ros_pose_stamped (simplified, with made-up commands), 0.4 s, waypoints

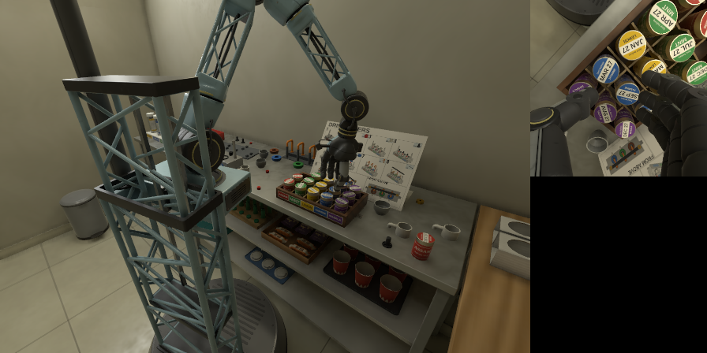R 378 -357 936, 2 13 -99, 86 51 9, 55, tips 0 -40 176, 30 38 178, 0 38 178, -30 38 178. Base. Camera -435 -510 1367, 78 43 -46, 47 -88 -3
pose: {position: {x: 0.3785, y: -0.3567, z: 0.9362}, orientation: {x: -0.493, y: -0.867, z: -0.064, w: 0.022}}
gripper: {position: 0.0553}
thumb: {thumb_x: 0.0000, thumb_y: -0.0402, thumb_z: 0.1759}
index: {index_x: 0.0303, index_y: 0.0384, index_z: 0.1778}
middle: {middle_x: 0.0000, middle_y: 0.0384, middle_z: 0.1783}
ring: {ring_x: -0.0303, ring_y: 0.0382, ring_z: 0.1782}
base: {forward: 0.0000, left: 0.0000, turn_left: 0.000}

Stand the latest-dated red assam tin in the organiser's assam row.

pose: {position: {x: 0.3221, y: -0.4911, z: 0.9358}, orientation: {x: -0.493, y: -0.869, z: -0.044, w: 0.003}}
gripper: {position: 0.0556}
thumb: {thumb_x: 0.0000, thumb_y: -0.0409, thumb_z: 0.1759}
middle: {middle_x: 0.0000, middle_y: 0.0390, middle_z: 0.1780}
ring: {ring_x: -0.0303, ring_y: 0.0384, ring_z: 0.1782}
